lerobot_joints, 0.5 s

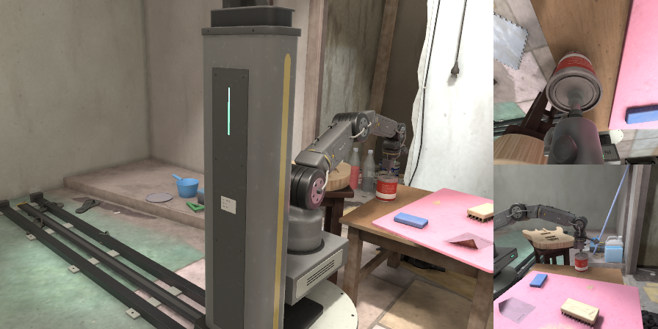R joints -4 62 -10 44 9 74 -3, 714 3 473, 1 0 -100, 0 -100 0, 0. Torso joints 15. Base. Camera -830 -579 962, 73 63 -27, 66 -75 2
{"j1.pos": -4.2, "j2.pos": 62.0, "j3.pos": -10.3, "j4.pos": 43.9, "j5.pos": 9.3, "j6.pos": 74.5, "j7.pos": -2.9, "grip.pos": 0, "t1.pos": 14.7, "forward.pos": 0.0, "left.pos": 0.0, "turn_left.pos": 0.0}

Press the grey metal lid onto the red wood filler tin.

{"j1.pos": -4.2, "j2.pos": 61.2, "j3.pos": -10.3, "j4.pos": 43.5, "j5.pos": 9.1, "j6.pos": 76.0, "j7.pos": -2.8, "grip.pos": 100, "t1.pos": 14.6, "forward.pos": 0.0, "left.pos": 0.0, "turn_left.pos": 0.0}
